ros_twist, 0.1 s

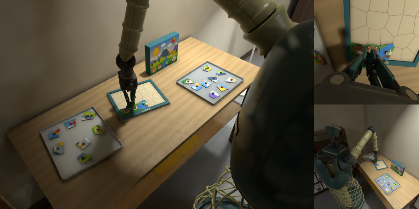R 663 -313 80, 0 0 -100, -85 -53 0, 11. Base. Camera 307 462 859, 19 -69 -69, -96 -27 0

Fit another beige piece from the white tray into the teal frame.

twist: {linear: {x: -0.150, y: -0.169, z: -0.033}, angular: {x: 0.00, y: 0.04, z: 0.92}}
gripper: {position: 0.000}
cmd_vel: {linear: {x: 0.000, y: 0.000}, angular: {z: 0.00}}
